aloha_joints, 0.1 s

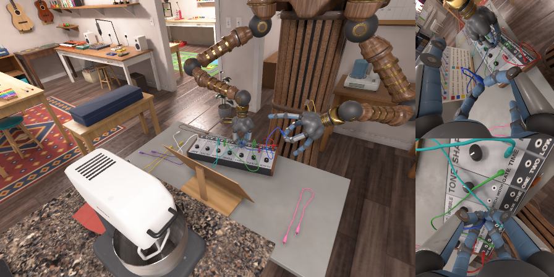R joints 54 68 -119 127 52 -82 -84, 464 -150 99, 5 0 -100, -97 24 -5, 5, tips 0 -12 179, 12 1 179, -2 12 179, -13 -2 179. L joints 94 43 -110 132 77 -65 49, 485 90 252, 19 -80 -58, -97 -23 0, 4, tips 0 10 163, 116 0 177, 0 -14 163, -116 0 177. Torso joints 431. Base. Camera 1343 325 879, -62 -51 -59, -58 81 -9
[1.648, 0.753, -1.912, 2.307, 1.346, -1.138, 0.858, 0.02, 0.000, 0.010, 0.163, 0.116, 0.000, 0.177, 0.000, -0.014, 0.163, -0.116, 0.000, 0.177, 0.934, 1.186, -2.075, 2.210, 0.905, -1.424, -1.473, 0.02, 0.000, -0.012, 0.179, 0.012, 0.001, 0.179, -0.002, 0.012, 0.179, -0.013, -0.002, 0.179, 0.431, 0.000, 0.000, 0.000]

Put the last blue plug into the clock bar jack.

[1.649, 0.753, -1.912, 2.307, 1.346, -1.138, 0.858, 0.00, 0.000, -0.008, 0.146, 0.116, 0.000, 0.177, 0.000, 0.015, 0.136, -0.116, 0.000, 0.177, 0.936, 1.183, -2.081, 2.205, 0.899, -1.418, -1.475, 0.00, 0.000, 0.012, 0.163, -0.021, 0.000, 0.156, 0.000, -0.021, 0.155, 0.019, 0.000, 0.156, 0.431, 0.000, 0.000, 0.000]
